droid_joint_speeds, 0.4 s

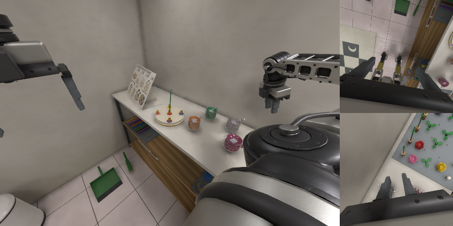R joints 64 125 -74 90 -96 90 106, 84 -703 223, -28 -25 -93, -67 75 0, 30. L joints 125 9 -95 79 124 -97 71, 404 -14 373, 0 0 -100, 0 -100 0, 110. Torso joints 412. Base. Head -45 35. Camera 102 -62 503, 58 -58 -57, -71 -71 0

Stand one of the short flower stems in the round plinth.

[0.12, 0.15, -0.35, -0.42, 0.04, -0.12, -0.05, 0.72, 0.00, 0.00, 0.00, -0.01, 0.00, 0.00, 0.00, 0.00, -0.001, 0.000, 0.000, 0.000, 0.00, 0.00]
